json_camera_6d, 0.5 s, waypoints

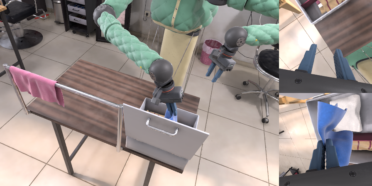R 144 82 856, 31 78 54, -89 3 46, 5. L 345 -77 970, -27 75 61, -40 -66 63, 36. Camera 1653, 10 -72 -69
{"right": {"position": [0.144, 0.082, 0.856], "rotation": [-0.347, 0.622, -0.701, -0.886, 0.028, 0.463], "gripper": 0.005}, "left": {"position": [0.345, -0.077, 0.970], "rotation": [-0.874, 0.074, -0.480, -0.402, -0.663, 0.631], "gripper": 0.036}}

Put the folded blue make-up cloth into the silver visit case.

{"right": {"position": [0.165, 0.171, 0.927], "rotation": [-0.350, 0.620, -0.702, -0.852, 0.100, 0.513], "gripper": 0.006}, "left": {"position": [0.345, -0.077, 0.970], "rotation": [-0.875, 0.074, -0.479, -0.402, -0.663, 0.632], "gripper": 0.036}}
